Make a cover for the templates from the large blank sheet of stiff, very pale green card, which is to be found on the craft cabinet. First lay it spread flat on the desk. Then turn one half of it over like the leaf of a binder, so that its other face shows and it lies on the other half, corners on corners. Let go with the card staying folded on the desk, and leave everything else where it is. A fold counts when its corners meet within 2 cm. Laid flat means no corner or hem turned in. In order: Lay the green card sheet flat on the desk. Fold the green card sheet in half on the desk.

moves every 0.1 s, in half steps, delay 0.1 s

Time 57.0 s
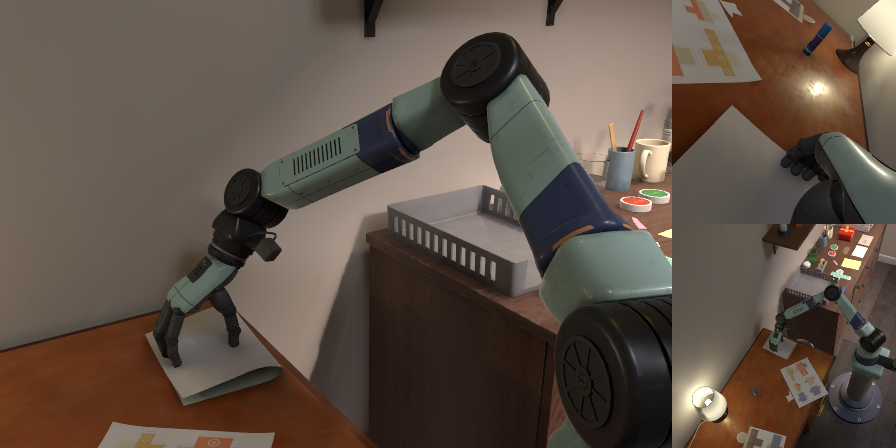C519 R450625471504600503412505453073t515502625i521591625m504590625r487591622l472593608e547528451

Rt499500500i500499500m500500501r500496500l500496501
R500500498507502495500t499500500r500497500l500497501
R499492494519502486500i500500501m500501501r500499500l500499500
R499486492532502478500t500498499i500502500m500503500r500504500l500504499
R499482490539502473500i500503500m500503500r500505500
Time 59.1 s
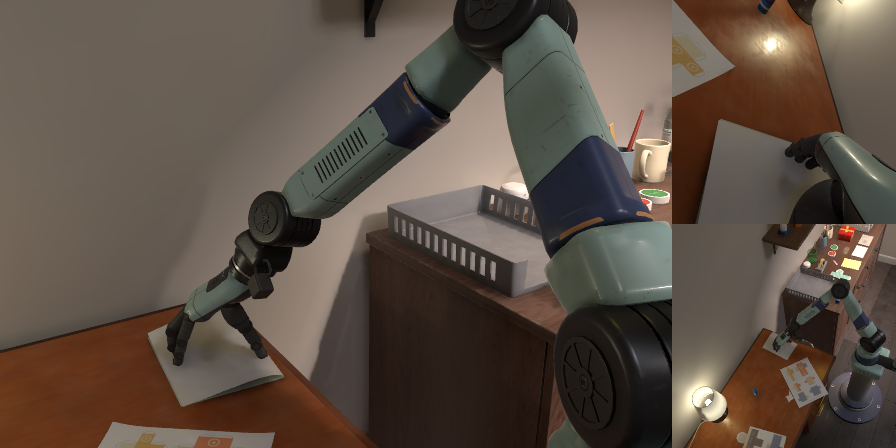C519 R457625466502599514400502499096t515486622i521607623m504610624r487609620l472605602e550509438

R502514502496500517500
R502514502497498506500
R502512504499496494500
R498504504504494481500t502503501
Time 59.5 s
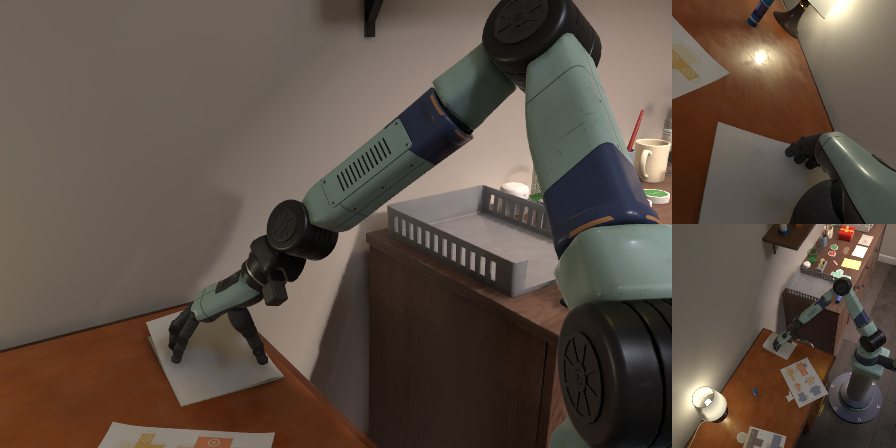C519 R457626466492599511400492499096t514484621i521607623m504608624r487609620l472605602e558514443

R496494504507492471500
R492482503510490463500
R491472505512486460500
R489472507512480464500
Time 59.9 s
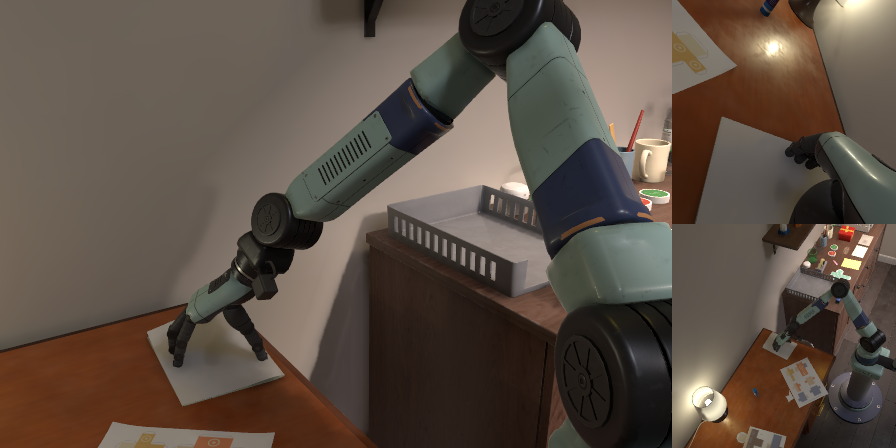C519 R457625466505599514400506496096t516486622i521608623m504609624r487609620l472605602e549509438

R489478511509472473500t499499500
R490486517506464483500m500500499
R492494519503456490500t499499499i500501500r501501500l499502499
R492496521502452496500
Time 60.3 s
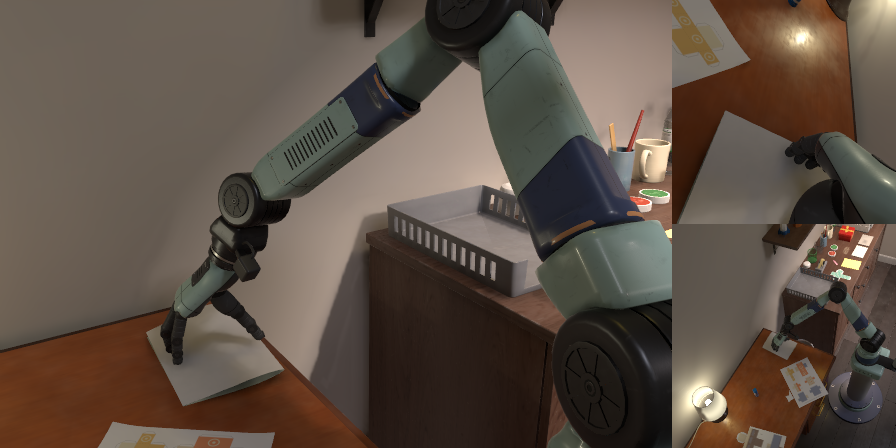C519 R456622468519596521404523483096t515486622i521608623m504608624r487609620l472605602e540507433

R493498523502450498500m500501500
R491498523502450500500
R488500521500450500500t500499500l500501499
R486500520500450500500
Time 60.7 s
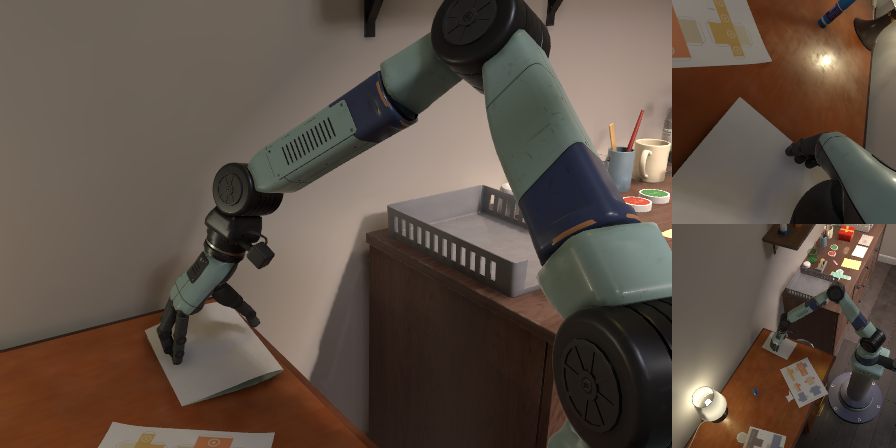C519 R454621472515595526412525459096t515486622i521609623m504609624r488610620l471607601e543513440

R486502520500450500500
R484500518500450500500l500503498
R484502518500452500500
R484502516498454500500
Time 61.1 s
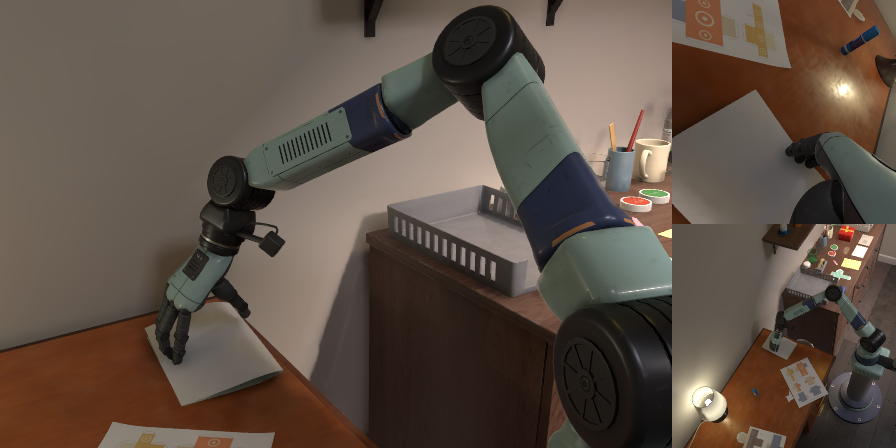C519 R452621475507595530427525437096t515485622i521609623m504609624r488610620l472605602e544521446

R488506516493460505500m500501500
R491508513485470508500
R495514513475482513500
R499518512468490516500
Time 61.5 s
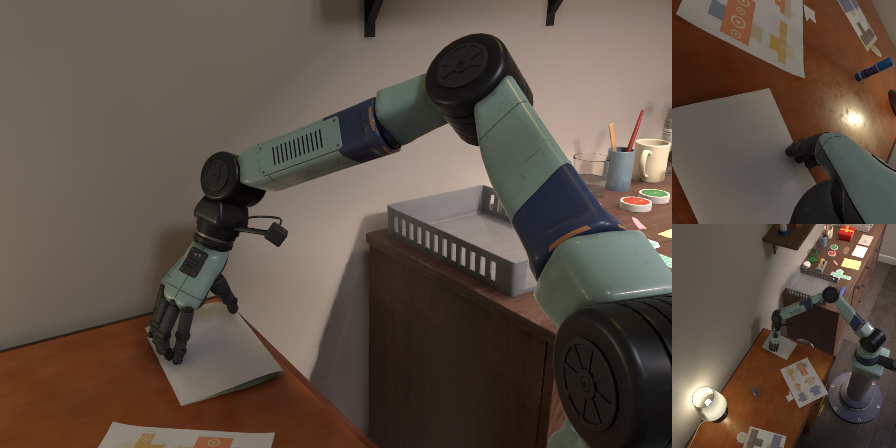C519 R449622477499596527443522421096t515485622i521609623m504610624r488610620l472608600e543529450

R503524510464496516500
R503526508465500514500
R503524506471500511500
R500522504475500509500
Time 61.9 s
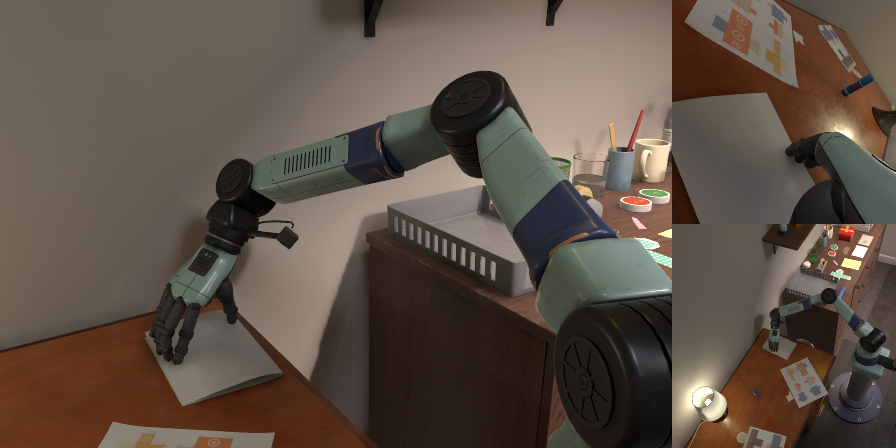C519 R449625478490599510445503416096t515484621i521609623m504610624r488610620l472608600e545541456

R500518502481500506500t501500500
R500518502486500504500i500500499
hold
R502522502t501503500
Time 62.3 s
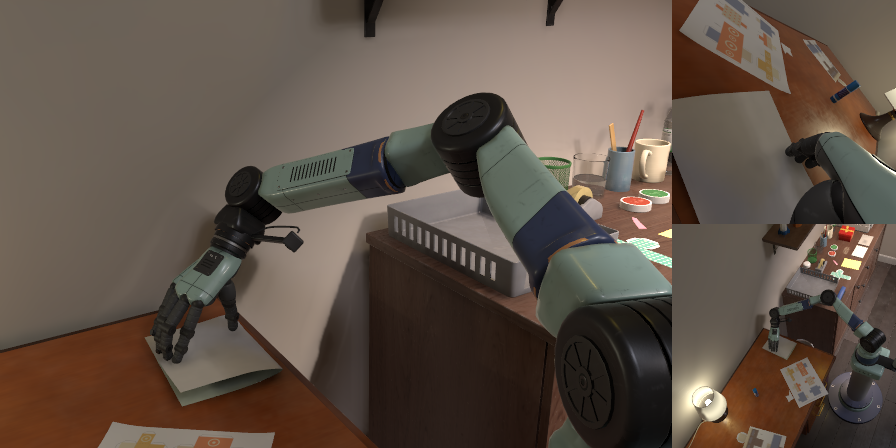C519 R449626478486599500445492417096t515482621i521608623m504610624r488610620l472608600e546547458

hold
hold
Rt500502500i500502499m500499500r500497501l500496502
Rt500502501i500501500r500495501l500495503
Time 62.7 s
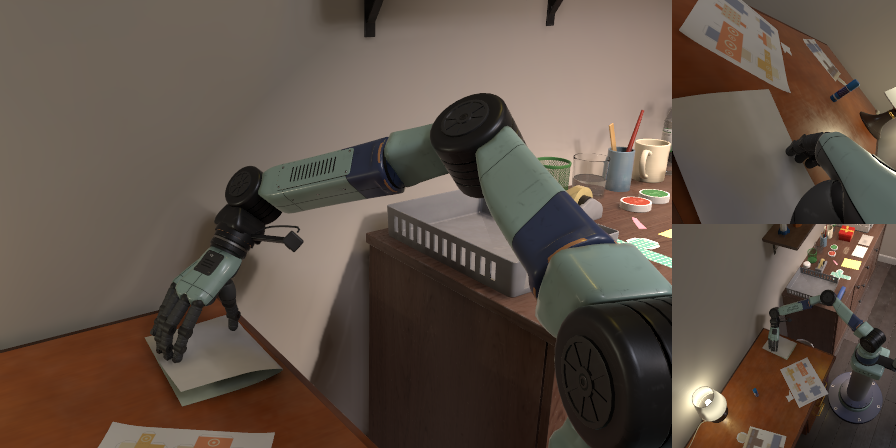C519 R449626478487599500445493417096t515483620i521609622m504610624r488610620l472608600e546547458

R502518500
R502508498502500498500m500499500
R502496496509502491500
R501480494510506485500
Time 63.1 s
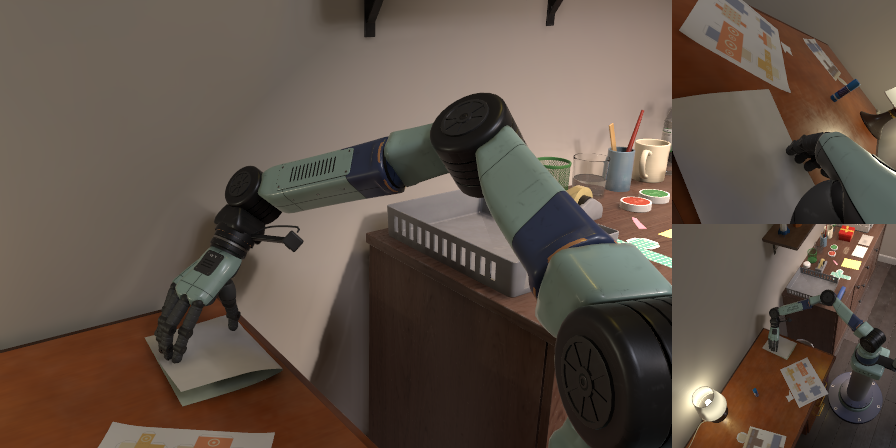C519 R449626478487599500445493417096t514484620i521610622m504609624r488605621l473601604e546546458

R503462492506512483500
R509446493498520484500
R517436494490528487500
R524426499487534489500
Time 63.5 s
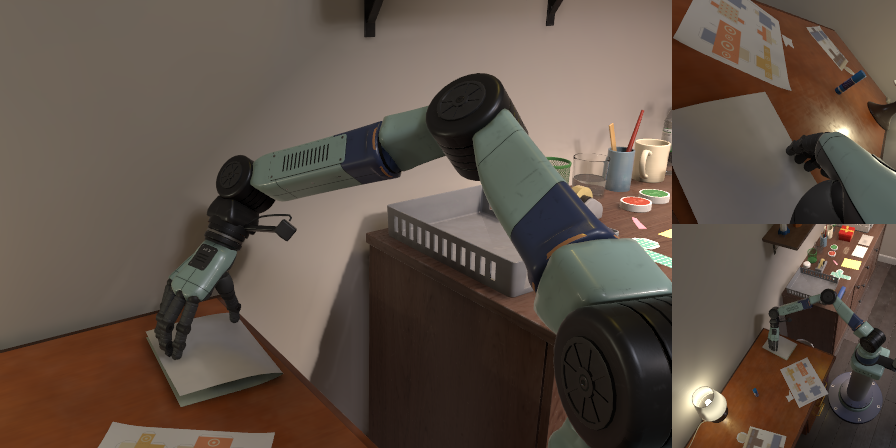C519 R450622478496600505440502420096t515485621i521610622m504608624r488605621l473601604e544539455

R531420507487538491500t500501501i500496502m500496501r500494500l500498501
R540426514489540491500t500509503i500488503m500489501e547448485
R549438523493538489500t500509503i500488503r499494500l500497502
R560460529494536487500t500509503m500493501r499495500
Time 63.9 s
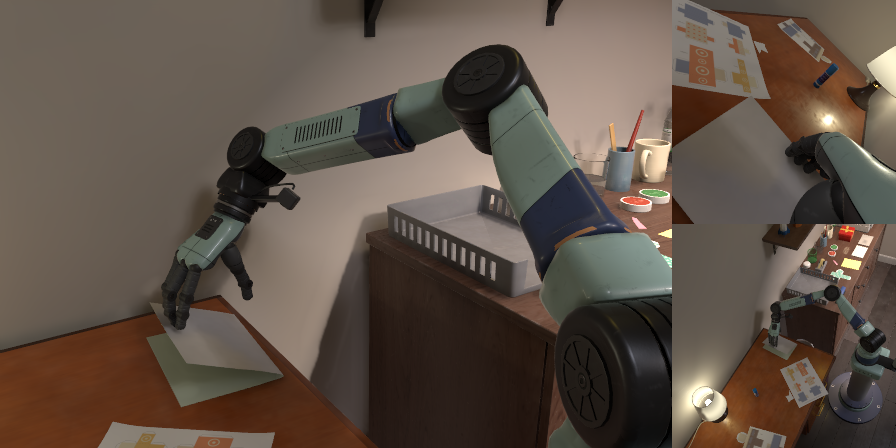C519 R454610478502600499426501433096t515487622i521606624m504604625r488600621l473598606e549530452

R564480535498532484500t500505501i500494500m500494500r500495500l499498501
R567506539500528484500t500504501i500498501m500499501
R565526541504522481500t500504500r500497500l500498501
R559548540504514483500t500504500i500497500m500497500
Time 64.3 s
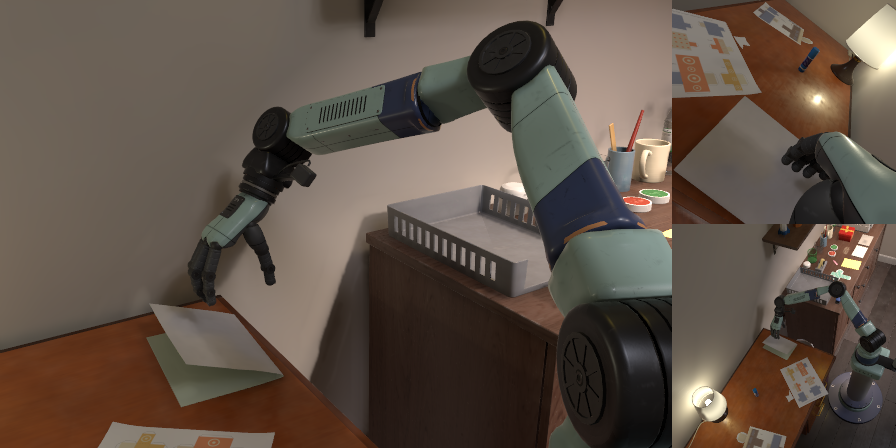C519 R464605483509599496415506448084t515496625i521595625m504595625r488595621l472596607e556524450

R550558536506508483500i500497500
R533548528t500503500
R518530516t500503500i500501500m500499500
hold
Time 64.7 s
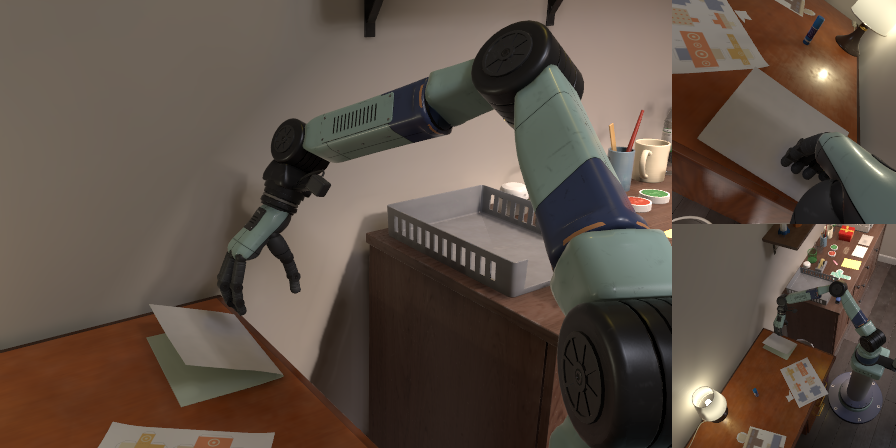C519 R473613488518598497413514454077t515500625i521593626m504593625r487593621l472594607e556525450

Rt500501500m500499500
Rt500501500i500499500
Rt500499500m500499500
Rm500501500
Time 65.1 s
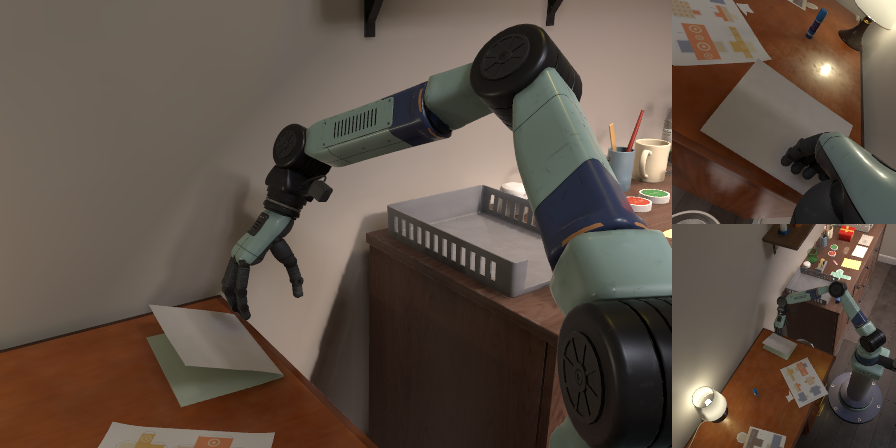C519 R474615489518598498413515454075t515503625i521593626m504592625r487593621l472594607e556526451

Rm500501500
R500504498
R499526494
R499548490
R501562490
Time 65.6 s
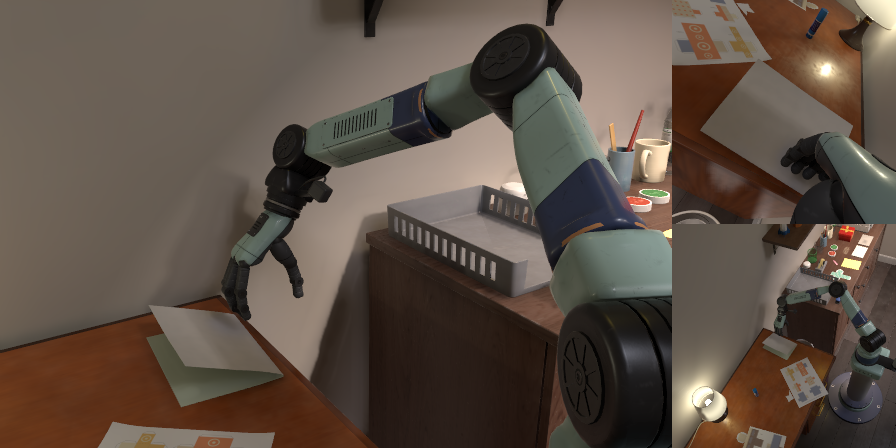C519 R474615489518598498413515454076t515502625i521593626m504593625r487593621l472594607e556526451

R499560494
R500550498
R500542498
R502534500
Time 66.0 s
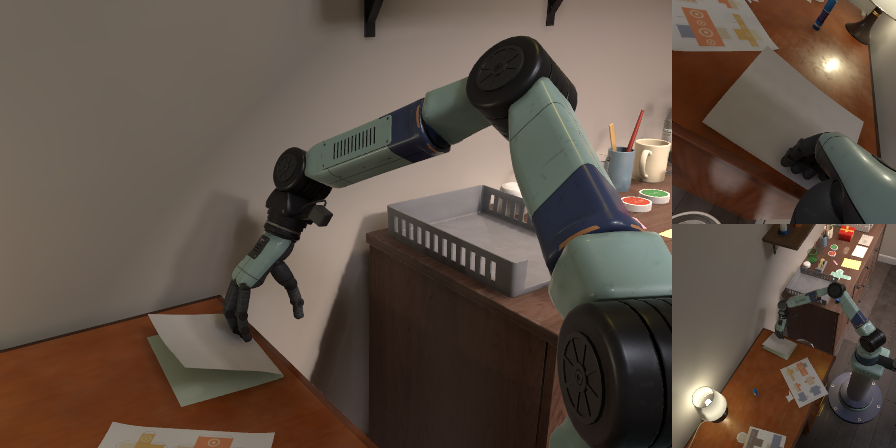C519 R474624488518598498413515454075t515502625i521592626m504592624r487593621l472594607e556530453

Ri499501499m499502502
R506524501
R506510501m498504503
R508494503503502492500i499503500m498505503r500501501
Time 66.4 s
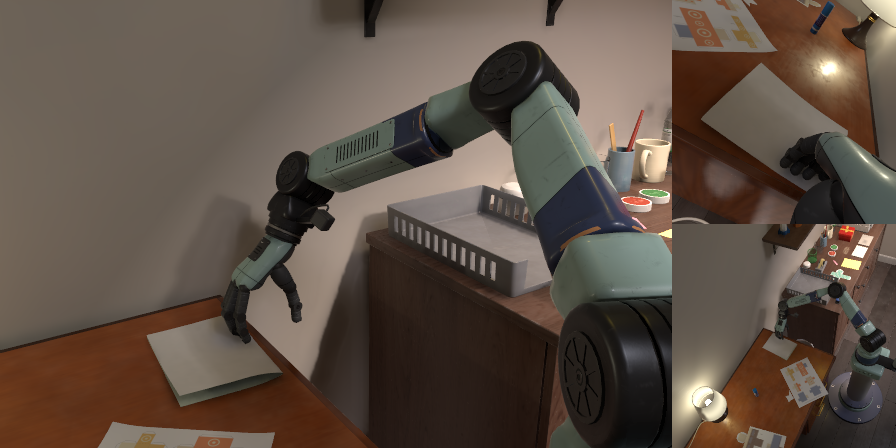C519 R473625488515599497412512453073t515502625i522590625m505589623r487592621l472594607e557531454

R508476503i499503500m498505503
R506464501
R504456500i500499500m499502501
R502464500m500499500
